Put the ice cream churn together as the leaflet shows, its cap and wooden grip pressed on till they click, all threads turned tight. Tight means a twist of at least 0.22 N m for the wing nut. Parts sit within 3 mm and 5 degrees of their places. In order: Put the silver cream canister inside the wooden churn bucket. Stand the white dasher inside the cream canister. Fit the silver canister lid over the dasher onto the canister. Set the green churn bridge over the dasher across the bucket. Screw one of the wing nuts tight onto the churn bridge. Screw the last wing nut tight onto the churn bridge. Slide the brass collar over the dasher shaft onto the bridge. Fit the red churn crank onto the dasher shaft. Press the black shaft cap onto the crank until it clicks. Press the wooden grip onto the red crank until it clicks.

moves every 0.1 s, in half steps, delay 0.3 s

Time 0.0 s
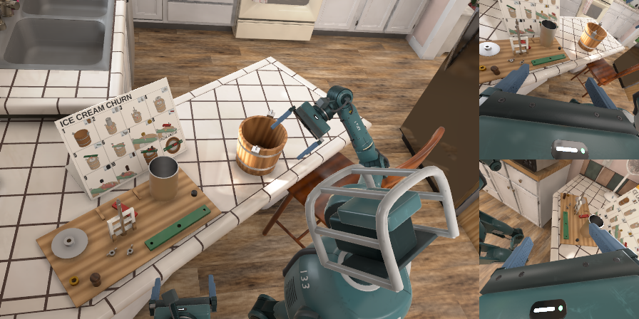C548 R561699446430550449429463560110e646727455 L498714341496545589599491509110e513751252

hold
R493500503501502498500
R485502507503504495500
R471504514507508490500
R456504521507514486500
R456502521507514486500
R470502515505510489500
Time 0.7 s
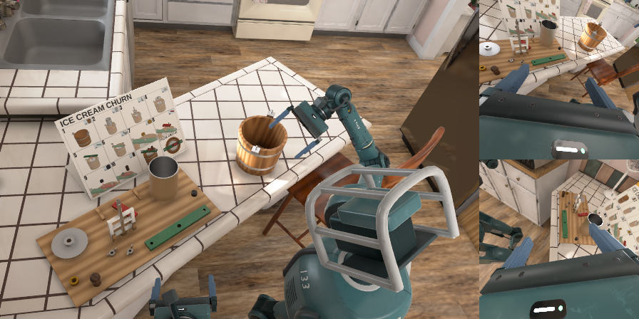C548 R558699448431554452430464562110e646723457 L498714341496545589599491509110e513751252

R484502509503506492500
hold
hold
hold
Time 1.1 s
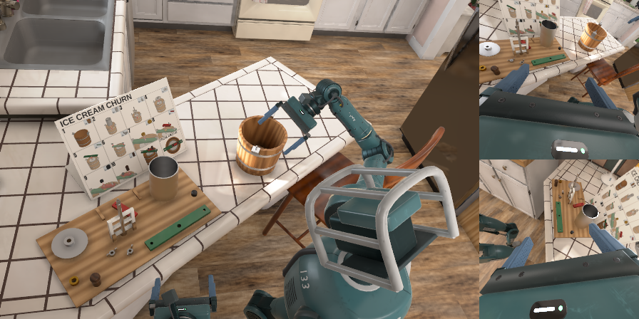C548 R551700451433562460432468566110e645713460 L498714341496545589599491509110e513751252

B503499506
B511498520
B522497538
B531496552
B535495560
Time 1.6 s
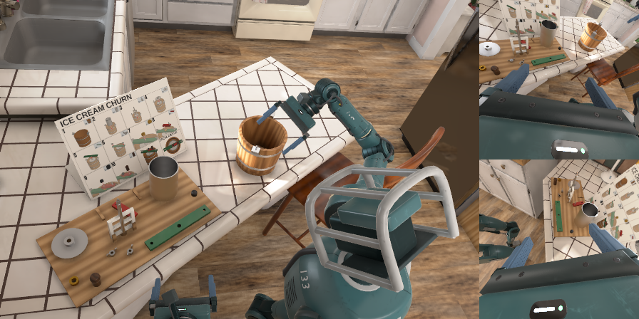C548 R549699451433562459431468565110e640713462 L498714340495545589599491510110e514751251

B535495560
B531496553
B523497539
B512498521
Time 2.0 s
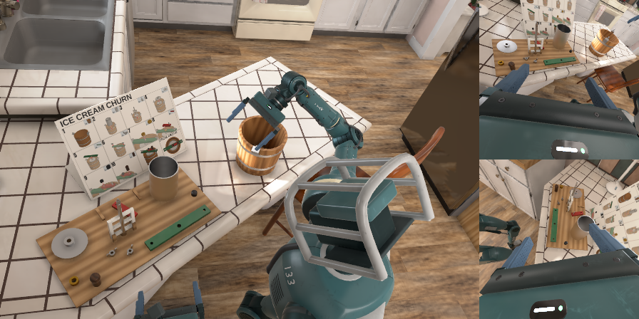C548 R520700449440562449422468553110e606713476 L487714332481545587596491526110e517751246

hold
hold
hold
hold
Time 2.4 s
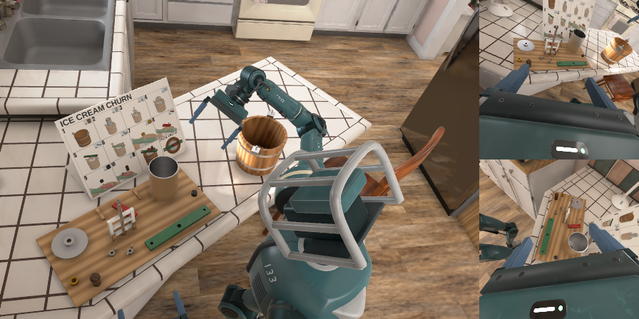C548 R501700446446562444416468545110e590712480 L480714326473545585593491535110e519751244

hold
hold
R488504504496502499500
R470508511491502499500
